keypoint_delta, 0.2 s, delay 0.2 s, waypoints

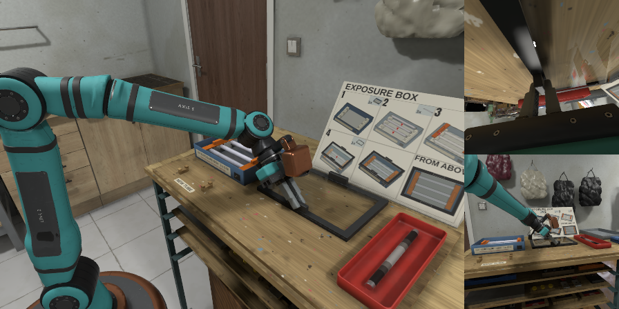R 142 456 596, 45 71 -54, 77 0 64, 12. Base. Camera 498, -3 46 89, 100 6 0

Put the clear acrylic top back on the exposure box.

R500488501509500506491500491
